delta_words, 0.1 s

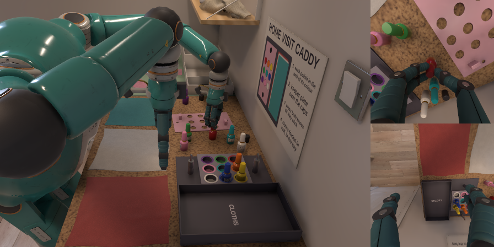R -37 360 522, 0 100 0, -7 0 100, 126, tips 0 -75 146, 12 74 147, -12 74 147. L 124 562 936, 1 100 0, 52 0 85, 8, tips 0 11 146, 12 -14 147, -12 -14 147. Base. Camera 1411, 1 52 85, 100 -3 0

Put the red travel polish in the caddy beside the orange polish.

R right 0 L right 0 close 8t500491497i500508497m500506498 B500500500
